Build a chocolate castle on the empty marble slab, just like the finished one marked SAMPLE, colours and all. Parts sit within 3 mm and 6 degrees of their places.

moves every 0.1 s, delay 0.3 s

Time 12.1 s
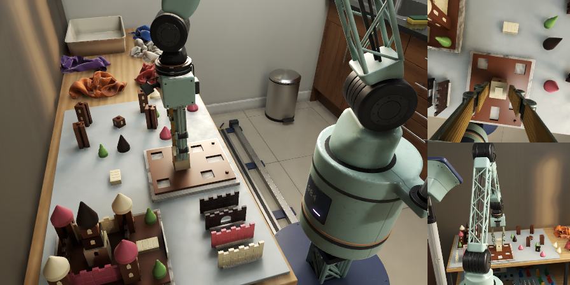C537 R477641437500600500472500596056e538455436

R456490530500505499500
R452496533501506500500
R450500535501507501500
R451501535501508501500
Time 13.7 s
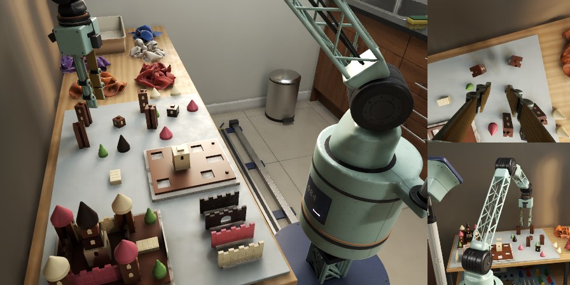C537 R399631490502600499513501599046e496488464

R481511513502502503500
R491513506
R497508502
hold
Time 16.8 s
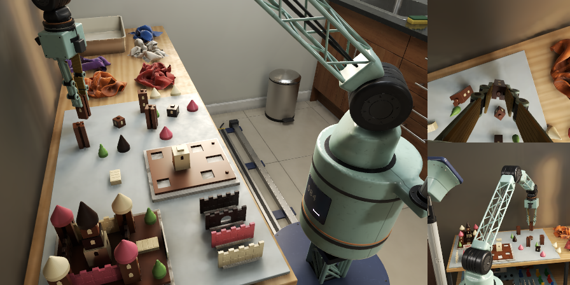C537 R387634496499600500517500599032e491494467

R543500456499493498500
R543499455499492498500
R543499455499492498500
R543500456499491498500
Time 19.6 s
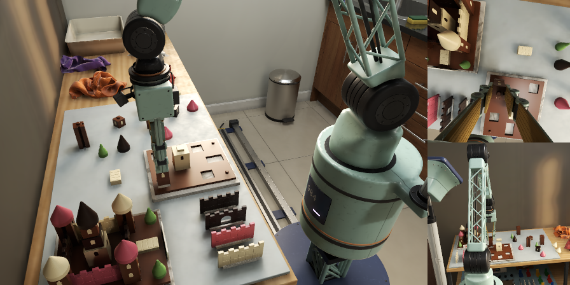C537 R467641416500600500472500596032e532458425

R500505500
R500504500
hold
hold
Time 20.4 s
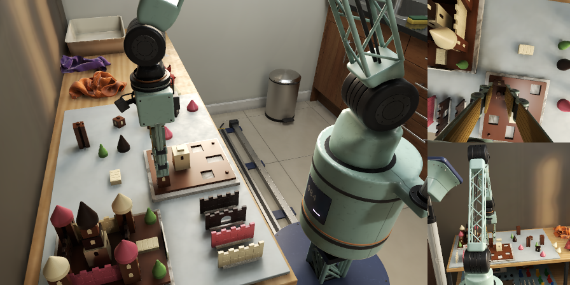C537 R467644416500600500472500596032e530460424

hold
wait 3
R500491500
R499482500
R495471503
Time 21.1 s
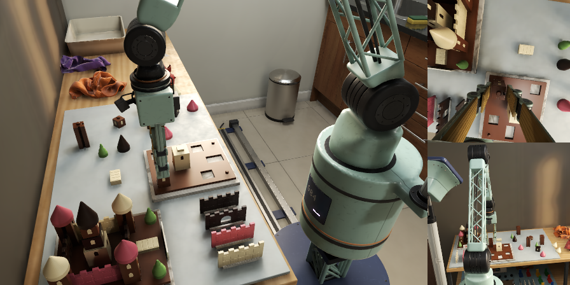C537 R467644416500600500472500596044e530460425

R488468508500499500503
R477472517
R464482525500499499500
R455493532500498499500
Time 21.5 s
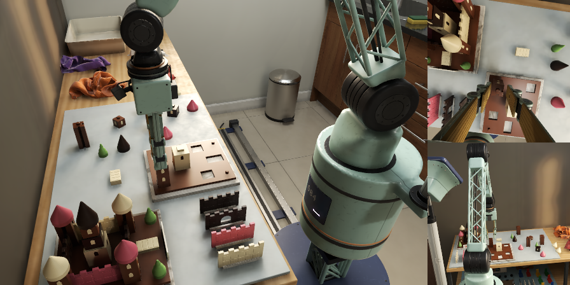C537 R464633418499600500472500596046e538456426

R452500535
R449504536501498500500
R450505535501497501500
R450505536501497502500
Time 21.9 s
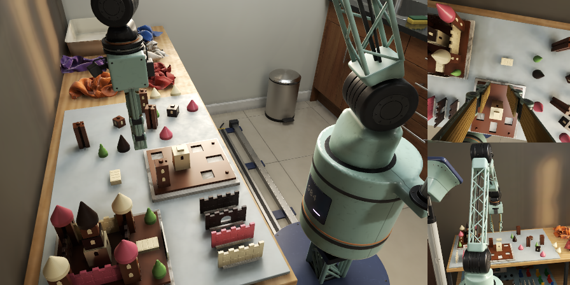C537 R446628430501600499469501595047e529460433

R450505536502498502500
R450505536502498502500
R450505536502497502500
R450504536
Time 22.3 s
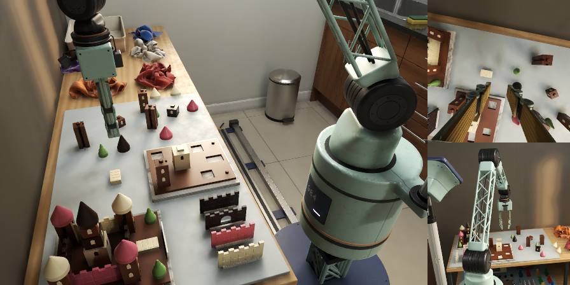C537 R424629445502600499466502594047e514470441

R452505534501498503500
R459508529
R467511523
R479513514
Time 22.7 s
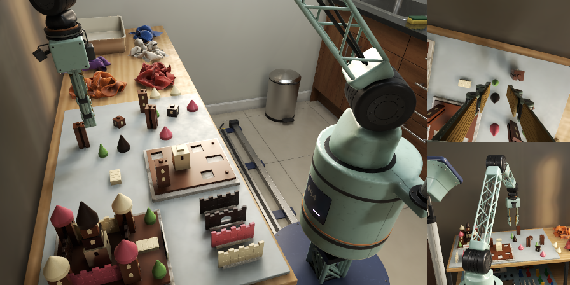C537 R403630460502600499462502592047e500482449

R491513508
R497508503
hold
R501500499501499501500
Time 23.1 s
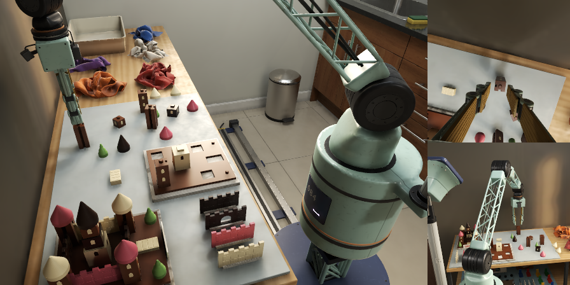C537 R393635467501600499462501592047e492490452

hold
R500502500
R500507501
R500514500500499500500
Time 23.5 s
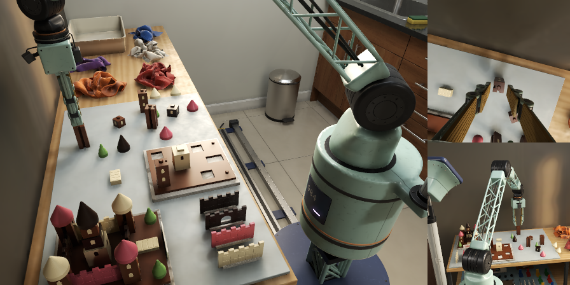C537 R393636467500600500461500592047e493489452

R500522500
R500524500
R499518500
R500510500
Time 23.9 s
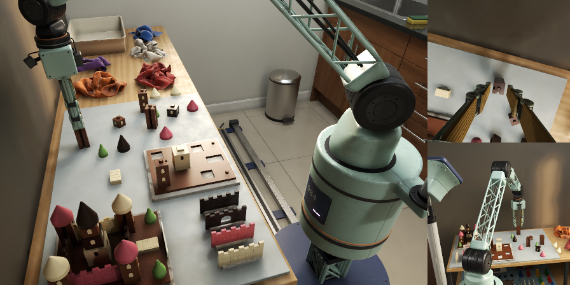C537 R393642467500600500460500592047e490492452

R500504500
R500501500
hold
R500500500500500500482
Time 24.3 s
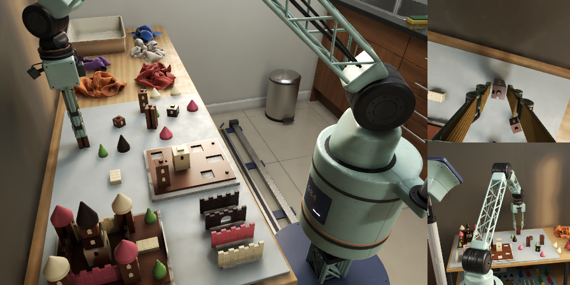C537 R393647467500600500460500592047e488494453

hold
hold
hold
hold
hold
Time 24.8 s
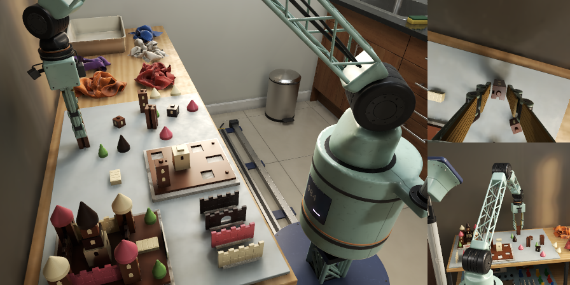C537 R393647467500600500460500592034e488494453

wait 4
R500491500
R501481499
R506470498
R514467496
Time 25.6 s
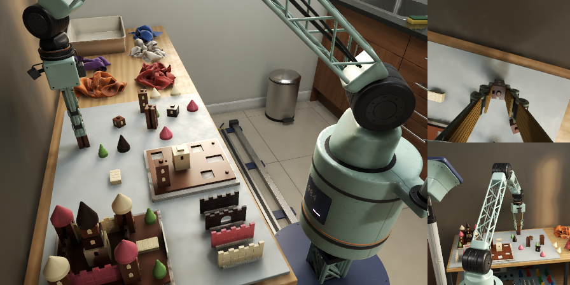C537 R393646467500600500460500592032e489493453

R527470492500501500500
R539479487500502500500
R546489485500503499500
R549495485500503498500
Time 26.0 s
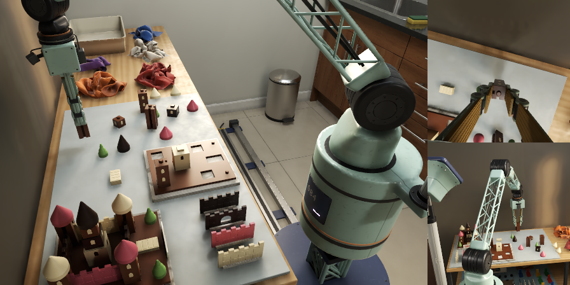C537 R399633465499600500461499592032e498484451

R550499484499503498500
R551500483499503498500
R552500484499504498500
R551500484500504497500
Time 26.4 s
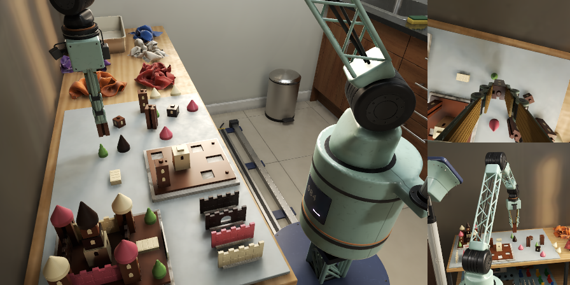C537 R421630459498600500465499594032e513471447

R551500484500503497500
R549503484499502497500
R542509487499502498500
R531515490
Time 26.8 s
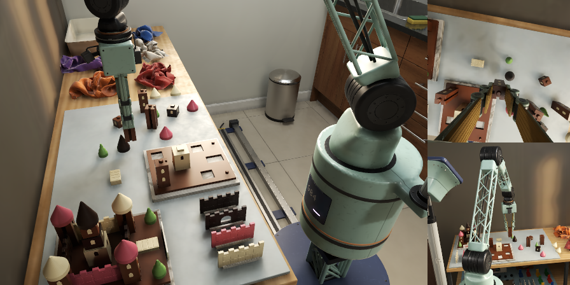C537 R443631452498600501470498595032e527461443

R517518494
R507517498
R502513500
R500507500
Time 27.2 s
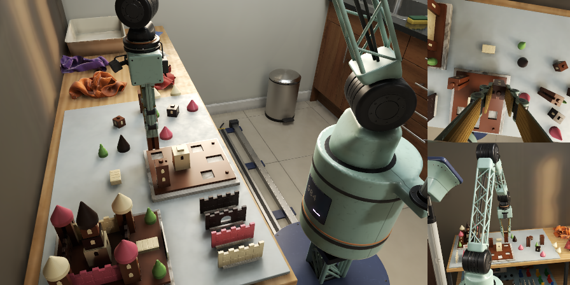C537 R457636448498600501472499596032e532459441

R499503500
hold
hold
hold
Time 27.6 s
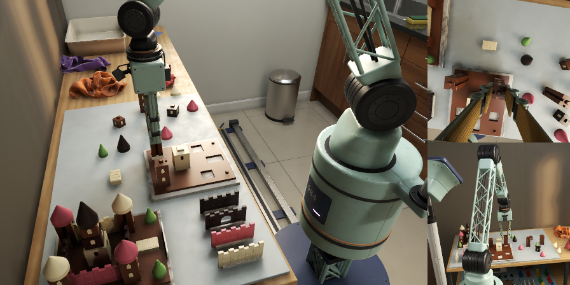C537 R458640447500600500472500596032e528461441

R500501500
R501503500500501500500
R501505500
R500505500
R500505500
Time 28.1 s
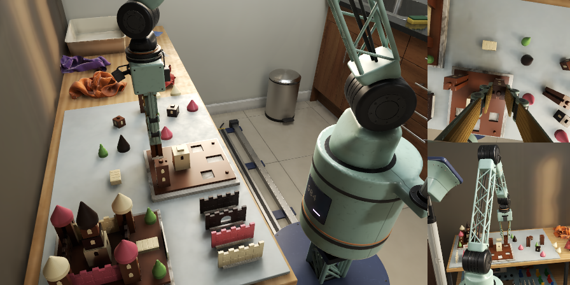C537 R458641447500600500472500596032e527461441

R500505500
R500504500
hold
hold
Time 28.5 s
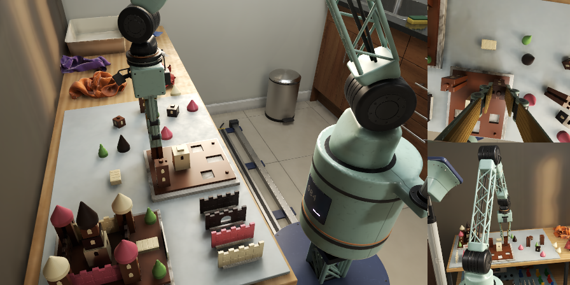C537 R458643447500600500472500596032e526462442

R500500500500500500512
hold
hold
hold
hold
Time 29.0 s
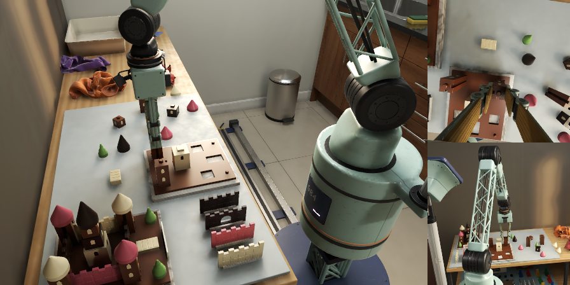C537 R458644447500600500472500596034e525462442

hold
R500490500
R500480502
R499470507500501500500
R496468516500502499503
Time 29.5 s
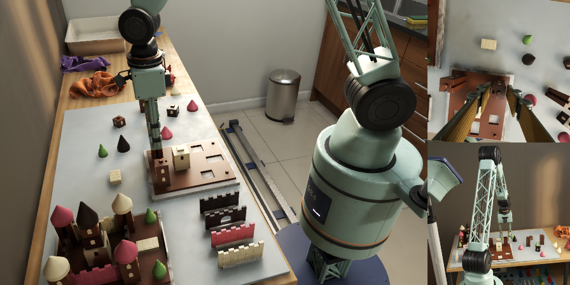C537 R458644447500600500472500596044e526462442

R494474530500505499503
R490485543500508499503
R489497551500510499500
R488503554500511500500
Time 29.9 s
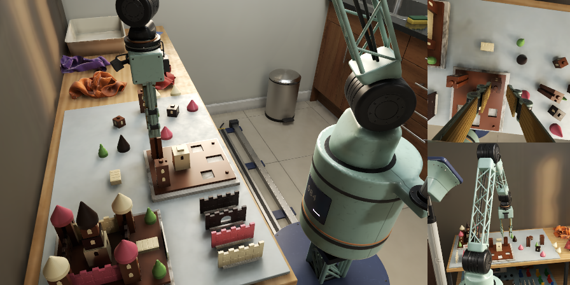C537 R457631453499600500475500597046e535457444

R488506555501512500500
R488506554502512500500
R490509548502509500500
R491512541502507500500
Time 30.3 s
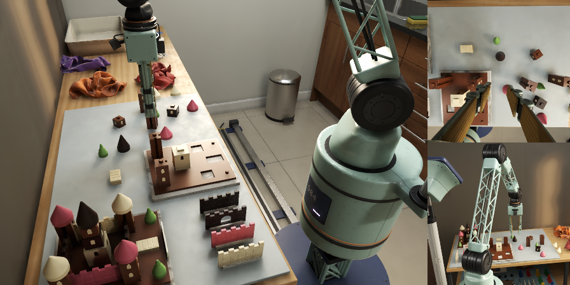C537 R451629475500600498490502599047e531461457

R494514526
R498513512
R500508504
hold
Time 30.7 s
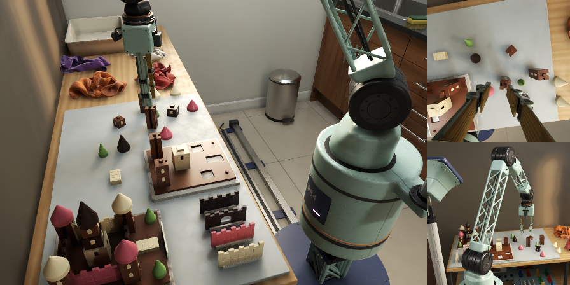C537 R447633494501600498503502600047e525466467

hold
hold
R500508499501501500500
R500515499
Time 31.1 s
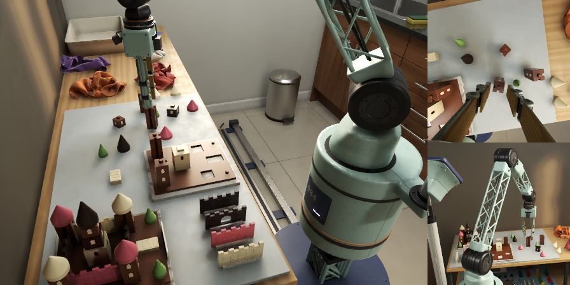C537 R447636496500600499503501600047e524467467

R500522500
R500523500
R500519500
R500510500
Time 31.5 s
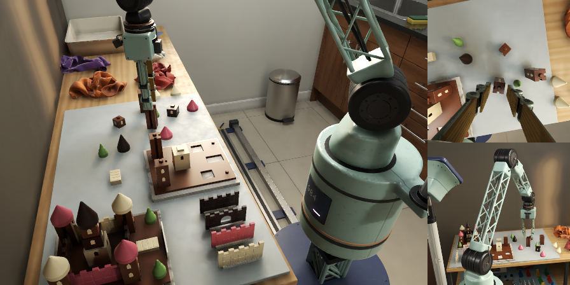C537 R446640496500600500504500600047e520469468

R501503500
hold
R500500500
R499500500500500500482
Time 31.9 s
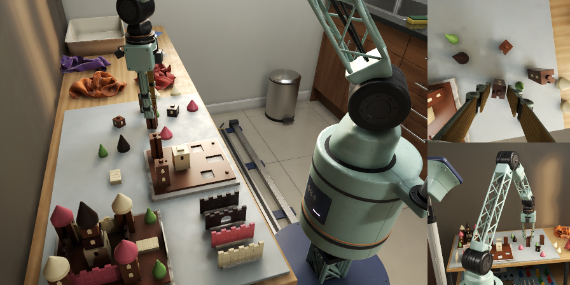C537 R447647496501600500504500600047e517472469

hold
hold
hold
hold
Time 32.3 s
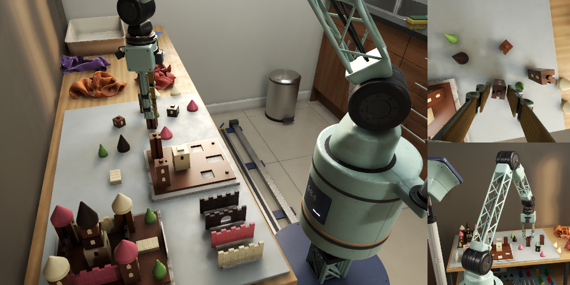C537 R447647496500600500504500600046e517472469

hold
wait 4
R500492500
R502483499
R507474494500503501500
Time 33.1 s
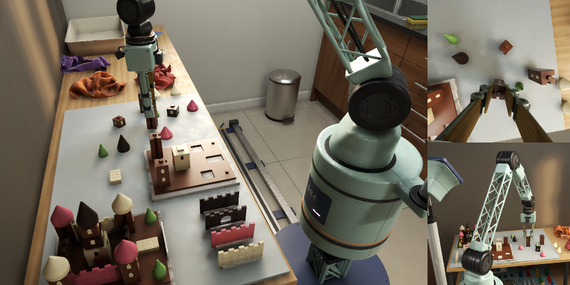C537 R447647496500600500504500600032e517472469

R513471487500508500500
R522474478500516500500
R529483472500522500500
R532492470499526499500
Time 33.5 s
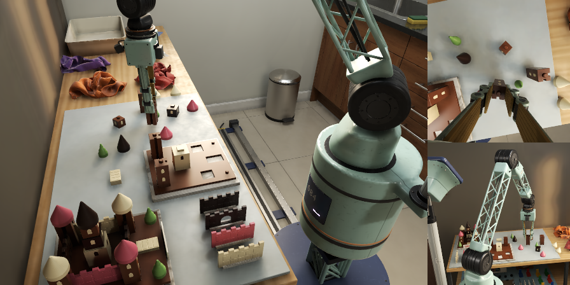C537 R449639494500600500508500600032e525466465

R530497471499529499500
R528500473499529499500
R529500473499529498500
R528500474498529499500
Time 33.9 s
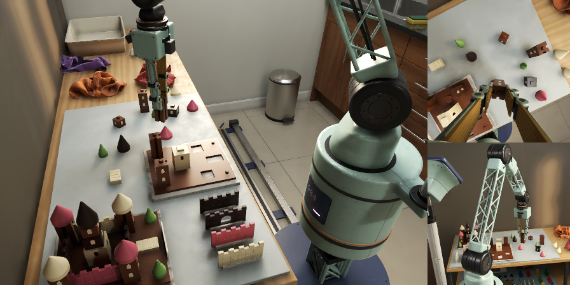C537 R461633482499600501541500591032e536458457

R529500473498529499500
R531500472499528499500
R531502470499526498500
R528504474498521499500
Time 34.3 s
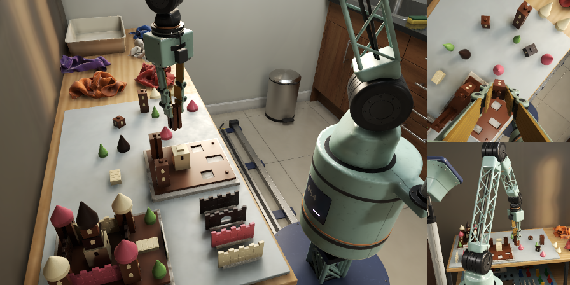C537 R474633471499600501577500564032e545453451

R522509479498514499500
R513513487498507499500
R505514495
R502511500499501498500
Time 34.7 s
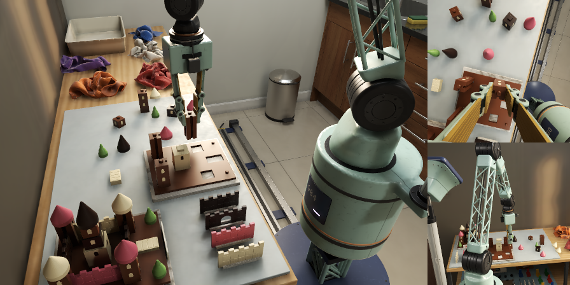C537 R486634459499600501595501532032e550450445

R501507500
hold
hold
hold
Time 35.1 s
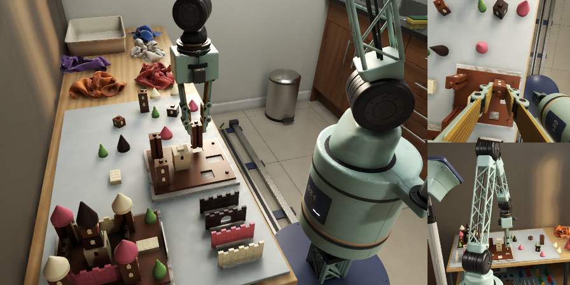C537 R489640457500600501596500527032e546452446

R499501500
R499504500500499500500
R499505500
R500505500
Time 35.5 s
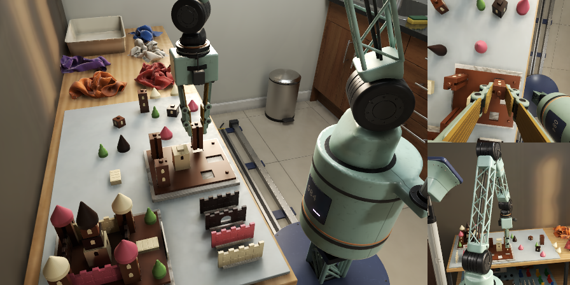C537 R489640457500600500596500528032e545452446

R500505500
R500505500
R500504500
R500502500
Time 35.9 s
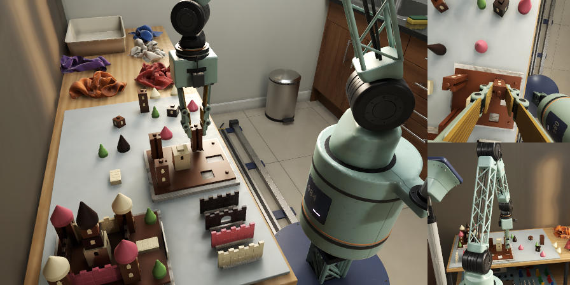C537 R489642457500600500596500528032e543454447

R500501500
hold
hold
R500500500500500500512
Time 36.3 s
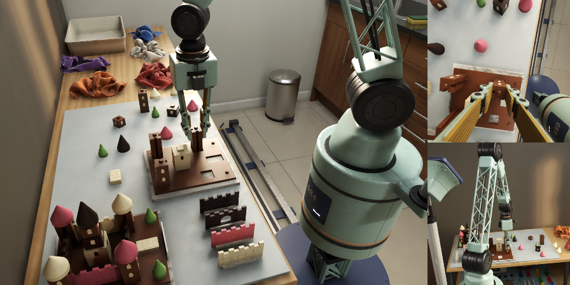C537 R489644457500600500596500528032e541454447

hold
hold
hold
hold
hold
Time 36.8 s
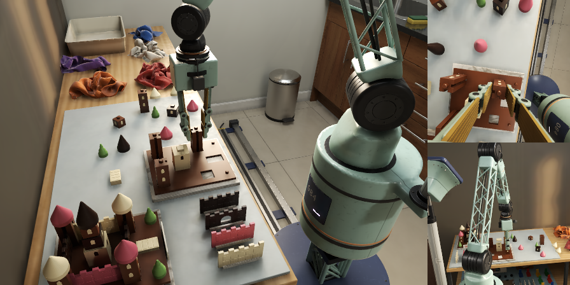C537 R489644457500600500596500528044e541454447

R500490501
R499480502
R494473508
R486472517500500500503
R477477529500501500503
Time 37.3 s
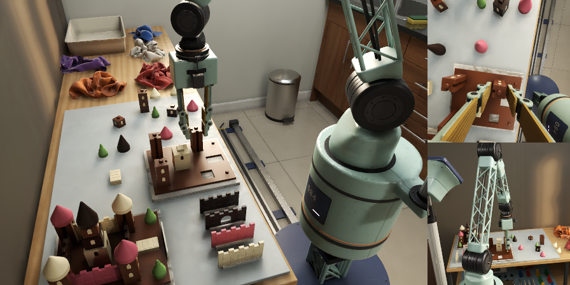C537 R489640457500600500596500528044e546452446

R470486538
R466496543
R466500543
R466502544501501500500
